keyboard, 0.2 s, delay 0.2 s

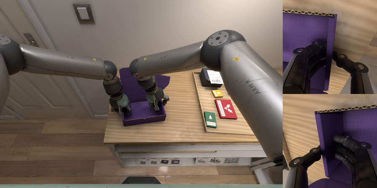R 106 651 418, 37 93 4, -92 37 -14, 18, tips 0 -19 143, 23 17 145, 0 17 145, -23 18 145. L -102 668 387, 8 100 2, -98 9 -15, 3, tips 0 11 141, 23 -9 145, 0 -9 145, -23 -9 144. Base. Head 0 53. Camera 1506, 0 80 60, 100 0 0

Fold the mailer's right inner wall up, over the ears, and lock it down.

R> d2 l1 x18 index 0 -2 0 middle 0 -2 0 ring 0 -1 0 L> d1 x3
